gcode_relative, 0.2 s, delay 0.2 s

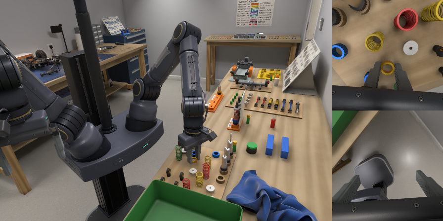R 310 -379 254, 0 1 -100, -39 -92 -1, 110. L 439 86 31, 0 0 -100, -23 -97 0, 28. Base. Camera 854 -449 589, -64 62 -45, 72 69 -7

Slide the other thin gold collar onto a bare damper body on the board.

T2 G91 G1 X7.0 Y1.6 Z40.4 A0.0 B-0.1 C6.2 S21.8
